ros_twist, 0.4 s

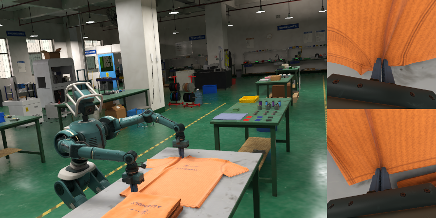R 603 -317 815, 0 0 -100, 100 -1 0, 3. L 597 311 814, 0 0 -100, -100 0 0, 5. Base. Camera 1489 -1554 1512, -47 87 -16, 88 46 -9

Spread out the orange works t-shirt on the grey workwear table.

right_twist: {linear: {x: 0.001, y: 0.002, z: -0.002}, angular: {x: 0.00, y: 0.00, z: 0.00}}
right_gripper: {position: 0.000}
left_twist: {linear: {x: 0.003, y: -0.003, z: 0.010}, angular: {x: -0.01, y: -0.01, z: 0.00}}
left_gripper: {position: 0.007}
cmd_vel: {linear: {x: 0.000, y: 0.000}, angular: {z: 0.000}}
